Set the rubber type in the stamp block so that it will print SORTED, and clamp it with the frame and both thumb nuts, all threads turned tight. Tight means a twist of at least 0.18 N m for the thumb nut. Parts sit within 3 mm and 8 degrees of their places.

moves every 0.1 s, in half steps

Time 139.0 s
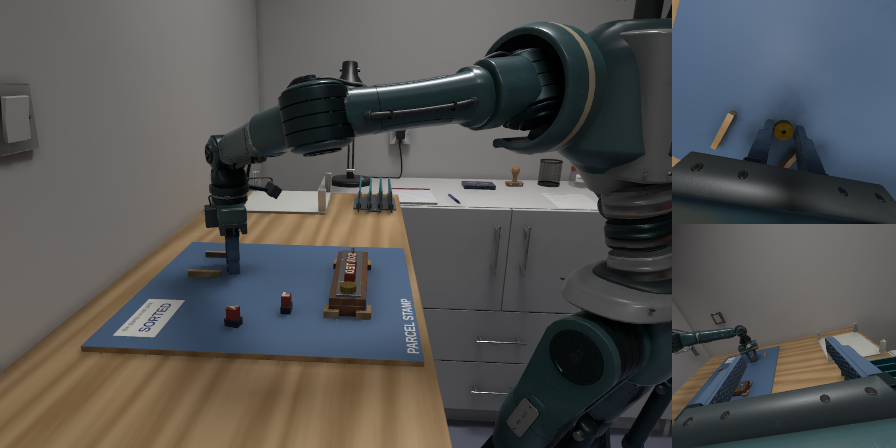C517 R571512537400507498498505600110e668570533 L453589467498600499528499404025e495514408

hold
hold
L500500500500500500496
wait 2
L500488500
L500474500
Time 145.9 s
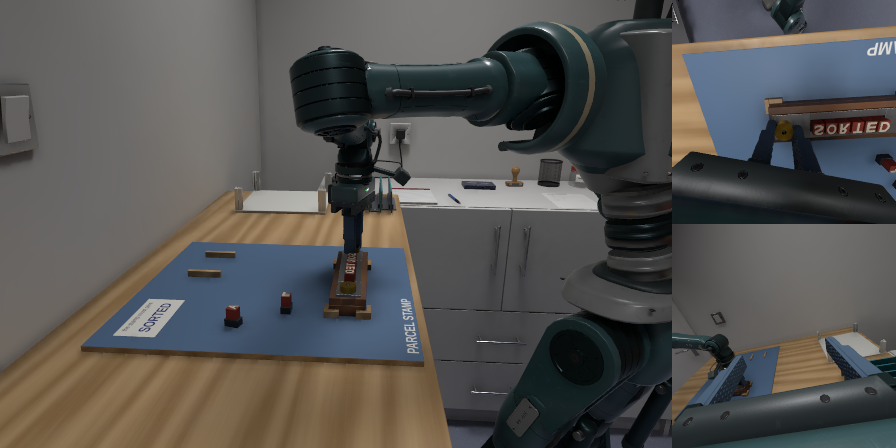C517 R571512537400507498498505600110e668570533 L509580469499600501464500407023e500506397

L500500500500596500500
L500500500500596500500
L500500500499598502500
L500500500499600502500
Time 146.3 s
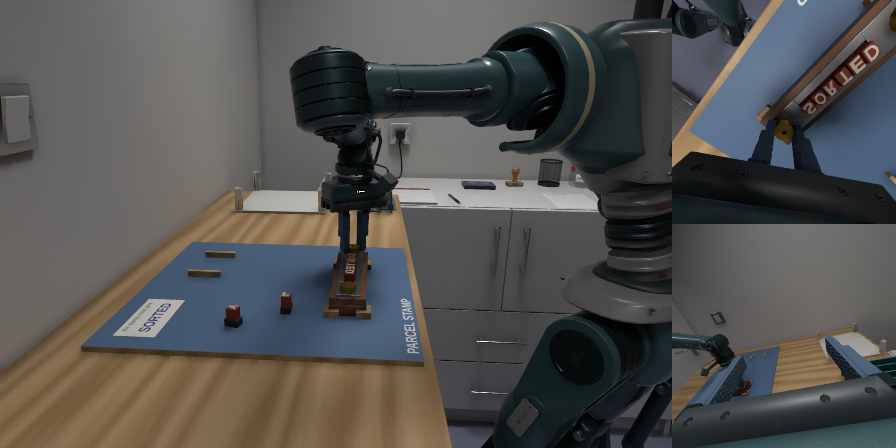C517 R571512537400507498498505600110e668570533 L509580469499600501407499465023e500506397

L500500500500592500500
L500500500500554500500
L500500500500518500500
hold
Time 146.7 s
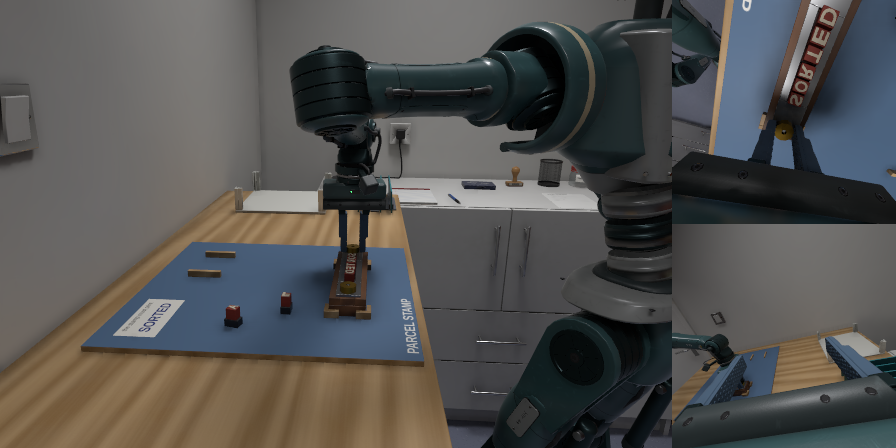C517 R571512537400507498498505600110e668570533 L509580469499600501400499498023e500506397

hold
L500500500500500500509
hold
hold
hold
